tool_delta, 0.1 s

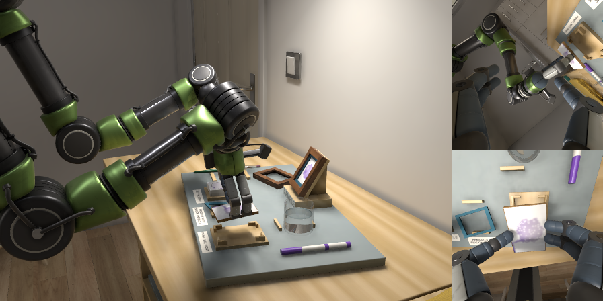R 10 376 787, 10 99 5, 25 2 -97, 45, tips 0 -29 129, 12 32 132, -12 32 132. L -47 261 894, -19 21 -96, 76 65 -1, 90, tips 0 54 145, 12 -53 147, -12 -53 147. Base. Camera 1310, -1 30 95, 100 2 0

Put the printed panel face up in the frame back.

R501504522498487508485t500510496i500492498m500492498 L500500500500500500501t500500500i500499500m500499500 B500500500
